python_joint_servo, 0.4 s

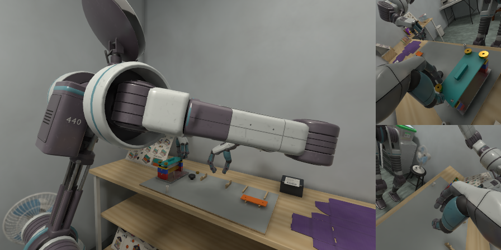R joints 95 51 -87 104 -66 68 112, 594 -135 177, 0 0 -100, -38 93 0, 31, tips 21 32 153, 34 83 155, 9 84 154. L joints 85 50 -73 82 111 -79 -79, 706 258 139, 0 2 -100, 26 96 2, 31, tips 21 -33 153, 34 -84 155, 9 -84 154. Torso joints 511. Camera -242 -659 550, 73 67 -14, 68 -73 4
right.servo_j([1.651, 0.899, -1.510, 1.817, -1.156, 1.181, 1.960])
right.gripper.move(0.031)
right.move_thumb(0.021, 0.032, 0.153)
right.move_index(0.034, 0.083, 0.155)
right.move_middle(0.009, 0.084, 0.154)
left.servo_j([1.492, 0.865, -1.280, 1.429, 1.935, -1.372, -1.385])
left.gripper.move(0.031)
left.move_thumb(0.021, -0.033, 0.153)
left.move_index(0.034, -0.084, 0.155)
left.move_middle(0.009, -0.084, 0.154)
torso.move(0.511)

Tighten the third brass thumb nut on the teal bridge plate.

right.servo_j([1.651, 0.898, -1.510, 1.816, -1.156, 1.182, 1.960])
right.move_thumb(0.022, 0.032, 0.153)
left.servo_j([1.481, 0.870, -1.273, 1.459, 1.917, -1.278, -1.257])
left.move_middle(0.009, -0.084, 0.155)
